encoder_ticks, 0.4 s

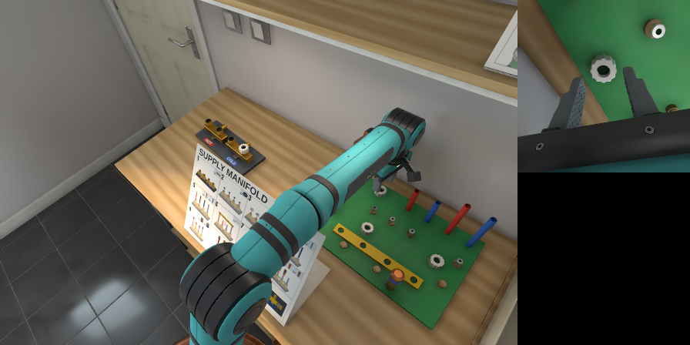R joints -4 17 84 0 79 -80, 826 56 60, 0 1 -100, -99 11 0, 44. Base. Camera 269 -177 833, 32 54 -78, 76 -64 -13
2002,2240,3001,2051,2947,1139,44,0,0,2048

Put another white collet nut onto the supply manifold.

2000,2243,3013,2050,2933,1141,44,0,0,2048
